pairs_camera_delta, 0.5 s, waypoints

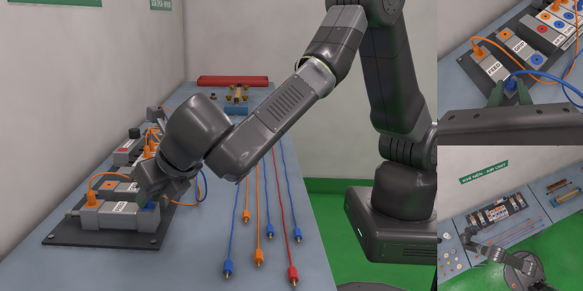R -130 97 664, -45 56 69, 71 -25 66, 24. Base. Camera 1194, -1 -94 -34

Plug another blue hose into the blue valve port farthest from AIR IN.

position x=+23 y=-122 z=-57 rotation rx=+5.8 ry=-8.5 rz=-19.8 | base forward=+0 left=+0 turn_left=+0.0
